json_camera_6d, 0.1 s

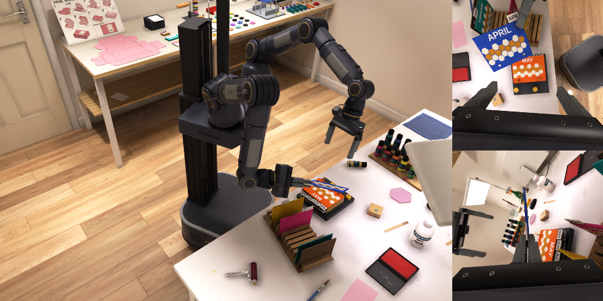R 288 117 1269, 97 12 22, -15 98 13, 3. L 412 -10 1307, -22 89 40, -45 -45 77, 110. Base. Camera 1826, 0 -77 -64
{"right": {"position": [0.288, 0.117, 1.269], "rotation": [0.203, 0.155, -0.967, -0.147, 0.981, 0.126], "gripper": 0.003}, "left": {"position": [0.412, -0.010, 1.307], "rotation": [-0.867, 0.012, -0.497, -0.448, -0.454, 0.770], "gripper": 0.110}, "base": [0.000, 0.000, 0.000]}

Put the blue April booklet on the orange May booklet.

{"right": {"position": [0.303, 0.103, 1.314], "rotation": [0.040, 0.357, -0.933, -0.159, 0.924, 0.347], "gripper": 0.000}, "left": {"position": [0.412, -0.009, 1.308], "rotation": [-0.868, 0.012, -0.497, -0.448, -0.454, 0.771], "gripper": 0.110}, "base": [0.000, 0.000, 0.000]}
